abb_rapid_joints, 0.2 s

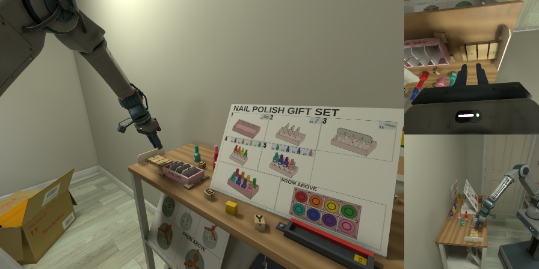R joints 5 37 21 97 -41 35 59, 667 73 97, 36 -11 -93, 29 96 0, 21. Torso joints 519. Base. Camera 99 -441 341, 85 45 -27, 45 -89 -6
MoveAbsJ [4.8,36.7,21.2,96.5,-41.4,35.4,58.8], vmax, fine, tool0;
g_MoveTo 21.1;
Set_torso [518.7];
Set_base [0.0,0.0,0.0];

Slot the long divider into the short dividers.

MoveAbsJ [-0.4,39.5,20.7,91.6,-41.1,38.0,61.2], vmax, fine, tool0;
